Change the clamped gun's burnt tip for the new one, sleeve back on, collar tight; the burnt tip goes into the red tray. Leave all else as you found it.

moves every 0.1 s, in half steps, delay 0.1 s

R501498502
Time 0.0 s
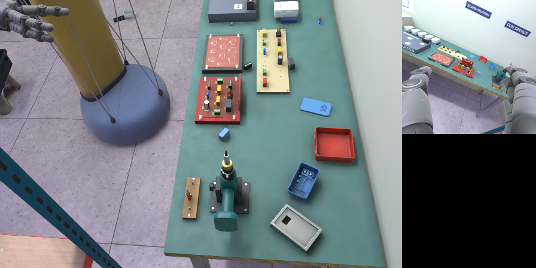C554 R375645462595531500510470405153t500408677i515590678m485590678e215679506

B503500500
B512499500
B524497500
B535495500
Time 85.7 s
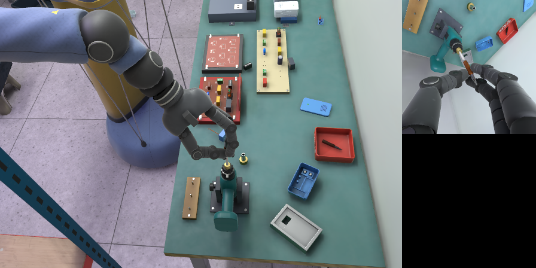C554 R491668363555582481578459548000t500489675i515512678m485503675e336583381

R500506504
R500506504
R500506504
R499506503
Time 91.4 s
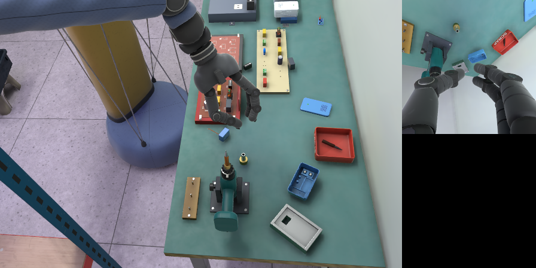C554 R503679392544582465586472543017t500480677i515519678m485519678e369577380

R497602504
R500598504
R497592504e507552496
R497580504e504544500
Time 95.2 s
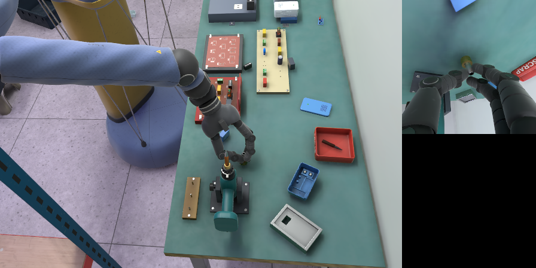C554 R503722392544583465586472543000t500488676i515515678m485505675e376600379

R499460503
R501442502502498499500
R501424502e474466498
R498406501504496498500e470456498
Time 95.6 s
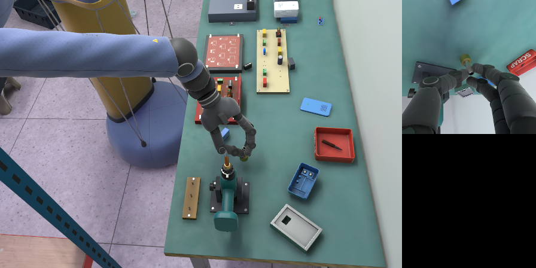C554 R503713392545582466585471544000t500488676i515515678m485505675e374596379

R501394502504494498500e463456499
R499392503504496498500e466460500
R503384501504496498500e467452502
R501390502504494498500e470460503
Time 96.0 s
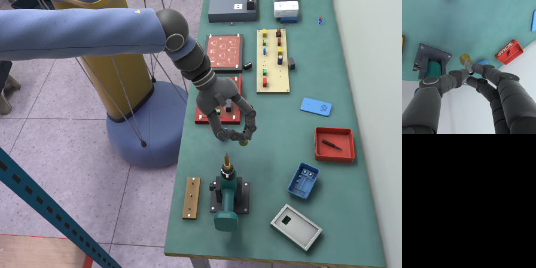C554 R503692392548582469583469546000t500488676i515515678m485505675e367586379

R501388502504494498500e468462504
R498388496505496497500e463466504
R496392488505496497500e462468505
R486410465504496498500e450480504
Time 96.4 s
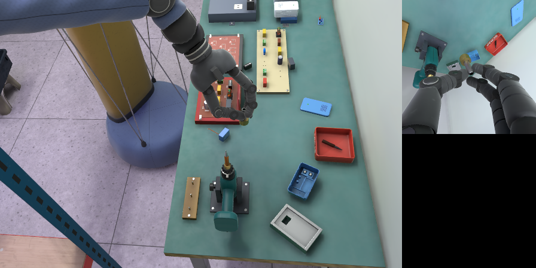C554 R503668392550582474581466548000t500488676i515515678m485505675e359576380

R474430439502496499500e441492504
R466460419e434506504
R463486409e436518503
R465500412e449522502
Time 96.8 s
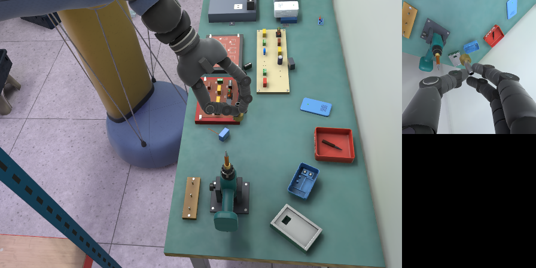C554 R498653379552582477579464549000t500488676i515515678m485505675e347573381

R470504427e458520502
R479508457e476514502
R489510479
R497506495
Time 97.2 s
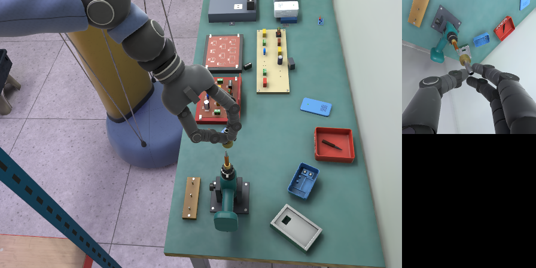C554 R491655363552582477579464549000t500488676i515515678m485505675e339577381

R498500501
hold
hold
R500498504
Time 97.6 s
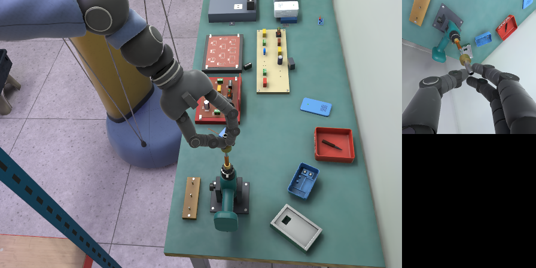C554 R491656362552582477579464549000t500488676i515515678m485505675e338577381

R500506504
R499516503
R499522503t500505498i500490496
R499524503
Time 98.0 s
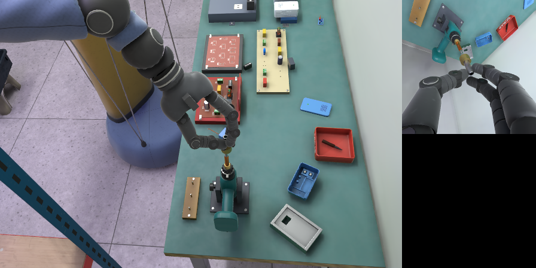C554 R491658362552582476579464549000t500488676i515515678m485505675e339578381

R500526504
R500524504501500497500
R497520504
R497516504
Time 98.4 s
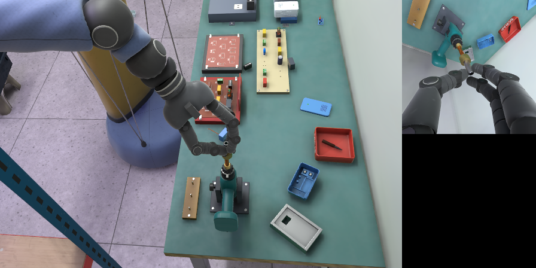C554 R491665362552582477579464549000t500488676i515514678m485505675e339581381

R499512503
R499512503e504498500
R499514503e504498500
R500514504e502508499
